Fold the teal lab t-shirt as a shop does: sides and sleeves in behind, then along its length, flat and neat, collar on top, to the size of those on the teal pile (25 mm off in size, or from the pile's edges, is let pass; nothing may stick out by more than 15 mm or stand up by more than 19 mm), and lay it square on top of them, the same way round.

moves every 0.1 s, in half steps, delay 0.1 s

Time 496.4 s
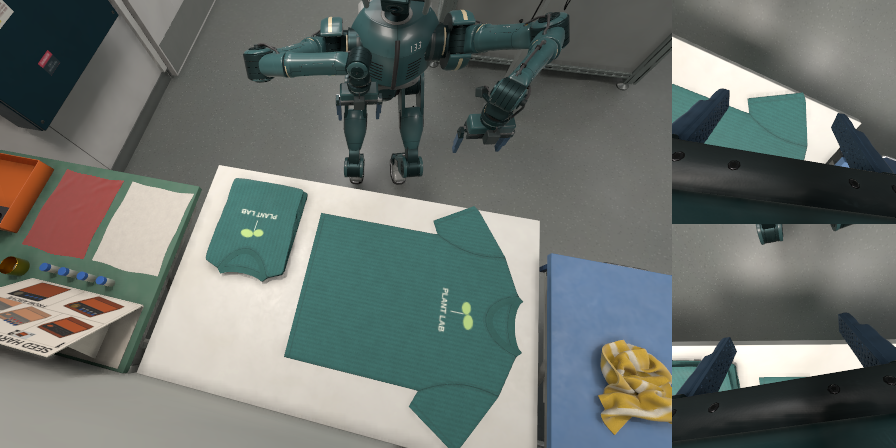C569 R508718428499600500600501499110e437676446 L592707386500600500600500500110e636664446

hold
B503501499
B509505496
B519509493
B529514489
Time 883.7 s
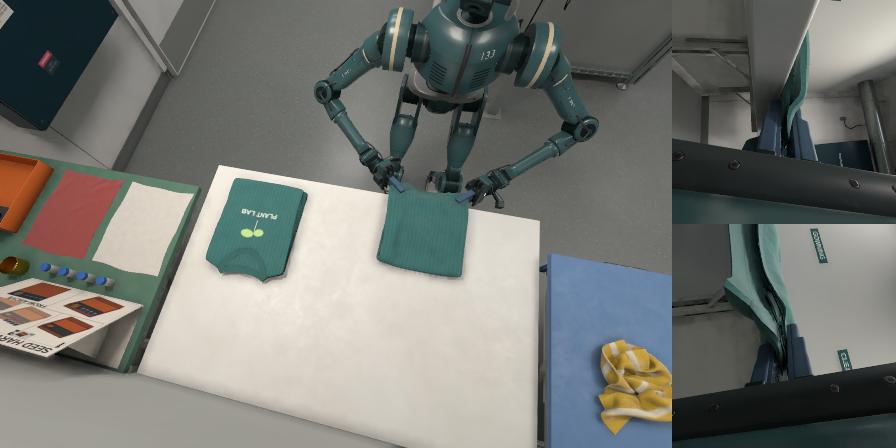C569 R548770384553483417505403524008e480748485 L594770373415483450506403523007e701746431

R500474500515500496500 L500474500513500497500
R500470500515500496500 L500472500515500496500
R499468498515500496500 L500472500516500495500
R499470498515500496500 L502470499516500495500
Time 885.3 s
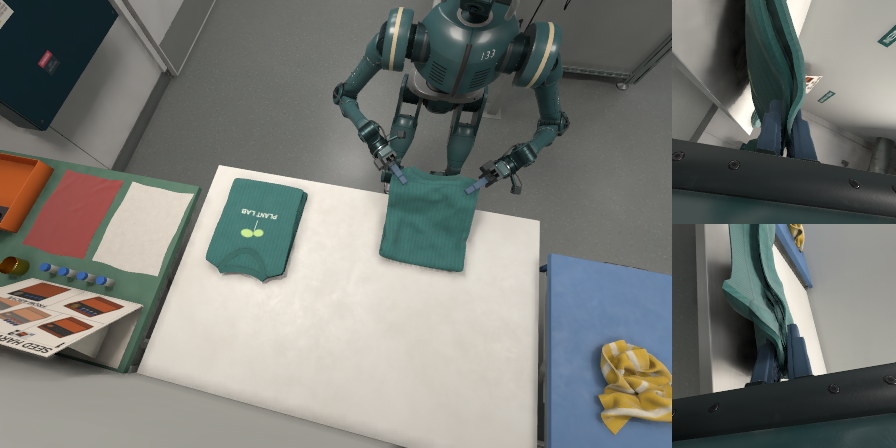C569 R547742379553523419492406468008e496762487 L594742368416523451492405468007e688760441

R500458490525500493500 L497458490526500495500
R499456488526500495500 L497460490526502495500
R497458487528498493500 L497458490527502492500
R497458487528498493500 L497460490527500492500
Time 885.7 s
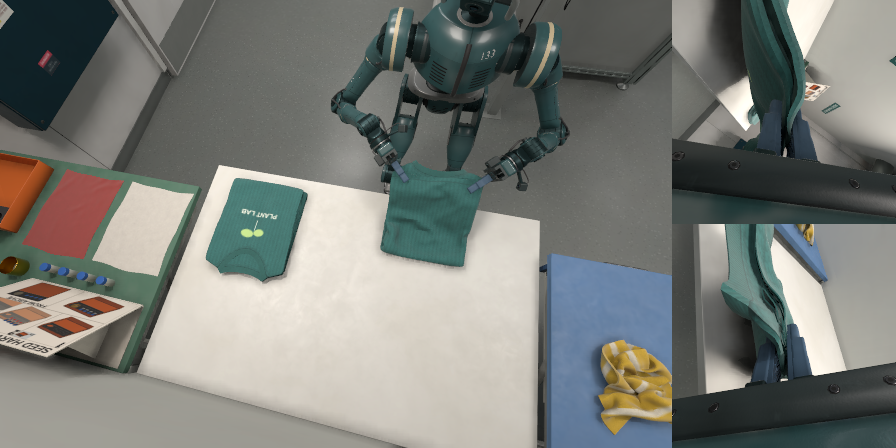C569 R546734377554534423488412453008e494760476 L593734366417534456489412453007e685758431

R499458488528500493500e491470426 L497460490528500493500
R497456490528500493500e493466427 L499458488528500493500
R498458491528498493500 L499456488528500493500
R498456491528498493500 L498456491528500493500
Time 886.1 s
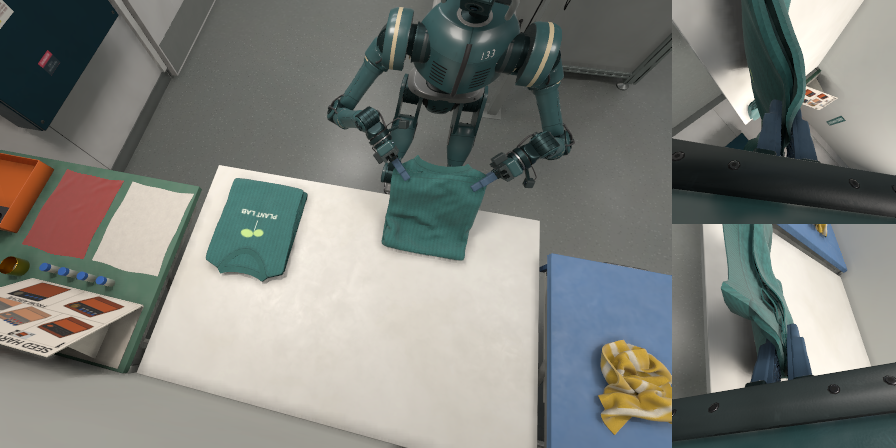C569 R545726375556546431484424437008e492753461 L592726364419546464485424437007e681751416

R499456493528500493500 L498456494529500492500
R502456496529500492500 L499456496528500493500
R502454499529500492500 L499454498529500495500
R500452500529500492500 L501456502531500494500
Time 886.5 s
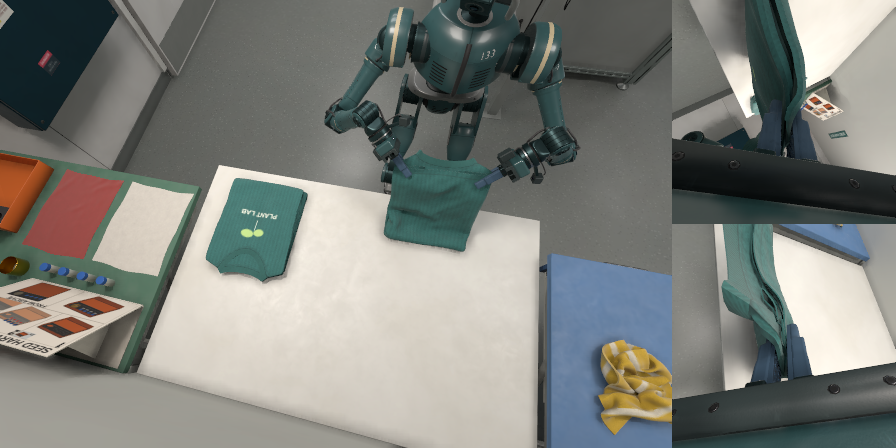C569 R545716373559556442481440422008e490743447 L592716362421556475481439423007e676741404

R500452503529500492500 L500454503529500492500
R501452504531498494500 L500452503529500492500
R501452504529498495500e498440458 L501452504529500492500
R502452506528500493500e489436470 L502452506528502493500e488442469
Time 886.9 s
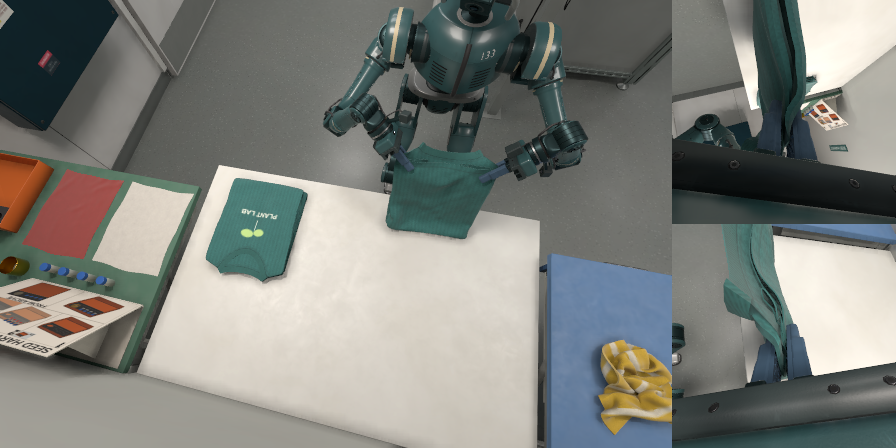C569 R545706374562564455478459411008e490732436 L592707363425565488479459411007e671731394

R502454509528500493500e484436480 L502454509528502493500e500438474
R502456509528500493500e485436484 L503456508526500495500e507438479
R502458509525500493500e486440488 L503460510526500495500e508444484
R503462513523500494500e487448493 L504462515525500496500e510448490
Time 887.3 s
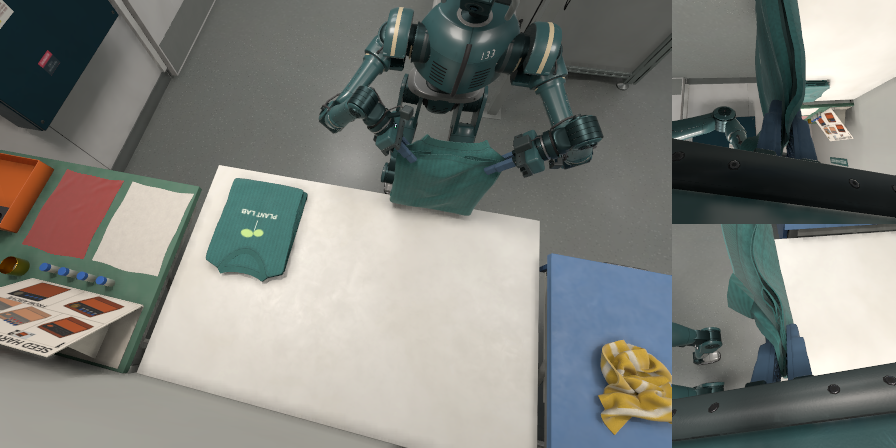C569 R546696375565570470477481405008e487716431 L592696364428570504477481405007e670715388

R506464523522500493500e486452498 L506464523522500496500e512452493
R509462534521500494500e482454506 L509464534522500496500e520454497
R510464545521500494500e477456513 L510466545522500496500e527456502
R511468553519500495500e481466512 L513468553520500497500e536456507
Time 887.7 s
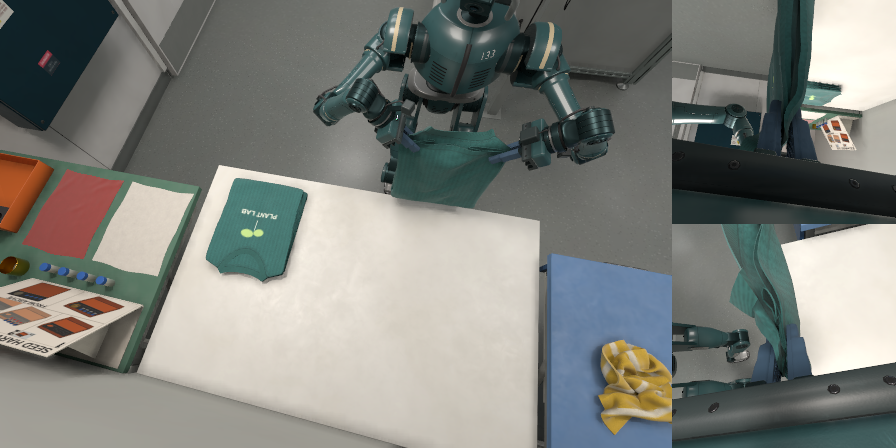C569 R547688381568570481476497403008e483706432 L594688370431571515477497403007e674705387

R513472559519498495500e489480509 L516474559518500496500e545458513
R516478559518498496500 L516480559518500496500e542462515
R514486557515500496500 L514486557518500496500e538470516
R512492554515500496500 L512492554515502496500e534476514
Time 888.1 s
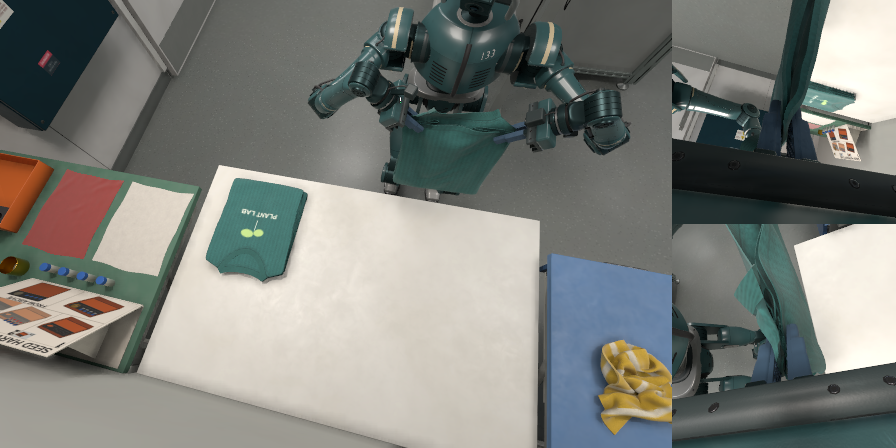C569 R550683393570570490476510403008e481703434 L597683382433570523477510403007e683697390

R511496553515500496500 L511496553513502497500e531480517
R512498551513498497500 L512500551513500497500e527490515
R512498551512498496500 L514500550512500499500e529490518
R511498550512500496500 L513498549510500497500e529488518
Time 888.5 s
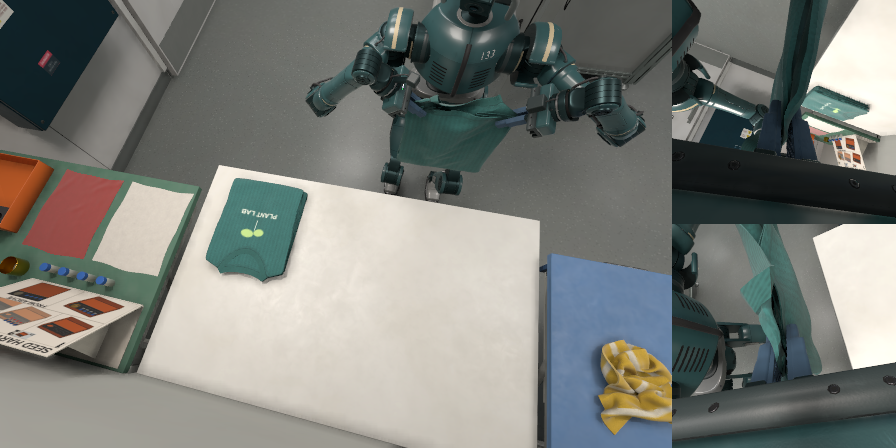C569 R552682403572569496476519405008e480703435 L599682392434569529477519404007e688695393

R511498550510500497500 L511498550510500497500e526486517
R511498550509500498500 L511500550510500497500e530478522
R511500547509498498500 L511500547509500498500e539470530
R511500547509498498500 L511500547509500498500e539468533
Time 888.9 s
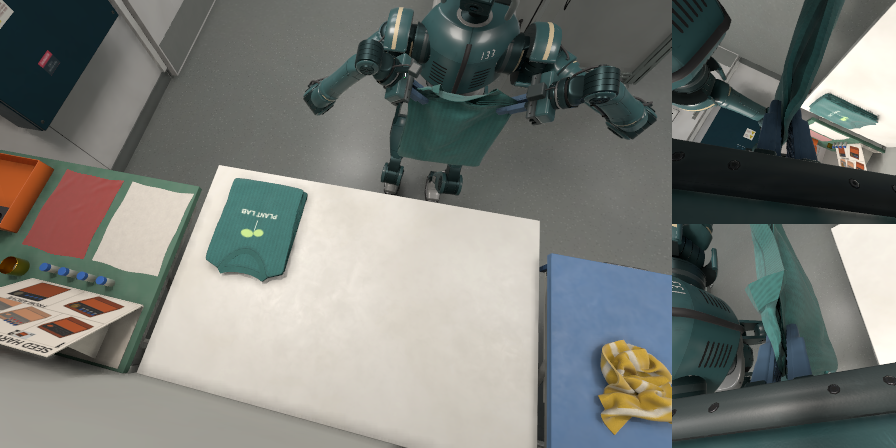C569 R555682414573568501476526406008e477704438 L602682403436568534478526406007e696690399

R511498547509500498500 L511500547507502499500e532472531
R510498545509500498500 L512498544507502499500e529474531
R510498543 L510498543507500499500e526474530
R509500541506500498500 L511500540506500498500e524480527
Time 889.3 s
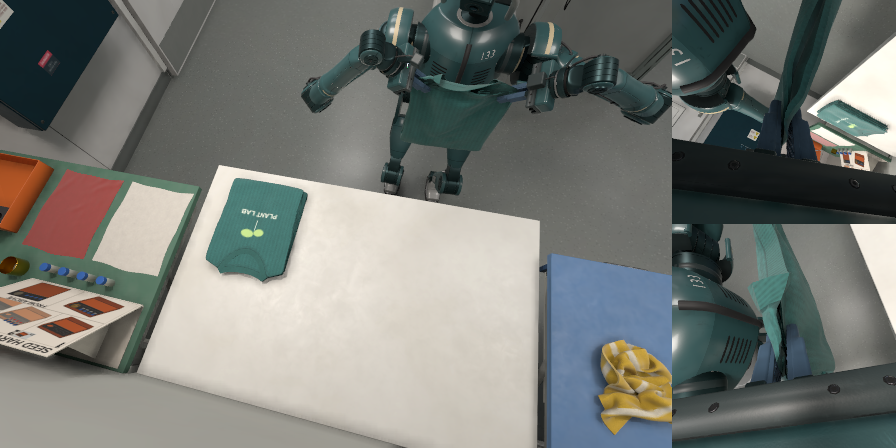C569 R557682423574567504477531408008e476704440 L604682412436567538478531407007e701685404

R508500539 L510500538504500499500e522480528
R507500532504500499500 L507500532504500499500e517486522
R505500519 L505500519e509494511
Le502498503
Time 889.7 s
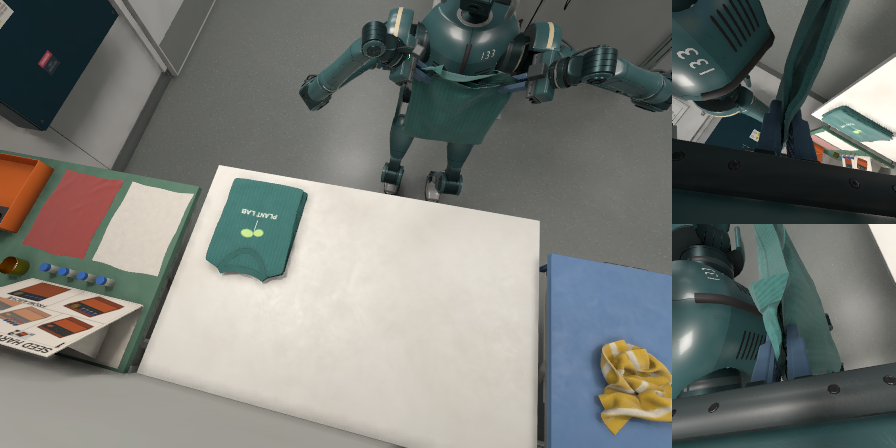C569 R559682432574567506477534409008e474704442 L606682420437566540478534408007e706681410

R499500498502498499500
hold
hold
hold
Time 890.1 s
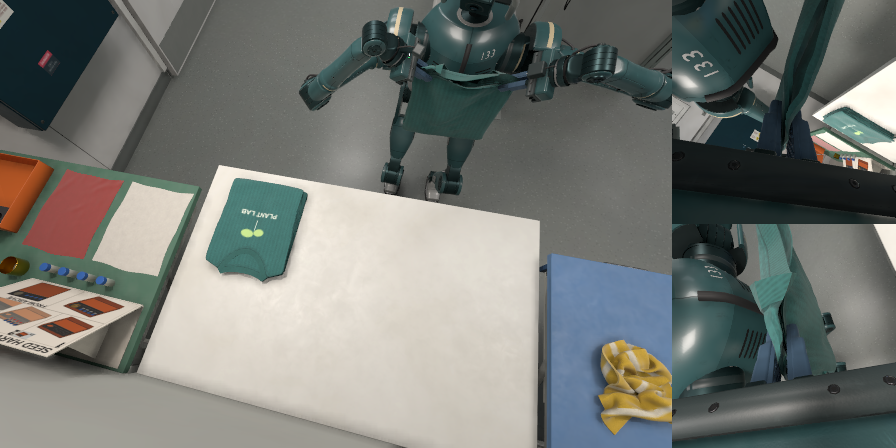C569 R559682432574566507478534409008e474704442 L606682420437566540478534409007e706681410

hold
hold
hold
hold
